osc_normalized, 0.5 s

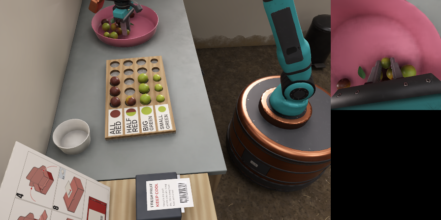R 876 -161 27, -1 0 -100, 34 94 0, 26. Camera 703 902 721, -1 -64 -77, -100 1 0

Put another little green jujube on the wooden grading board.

[-0.092, 0.179, 0.368, 0.000, 0.000, 0.000, 0.57]
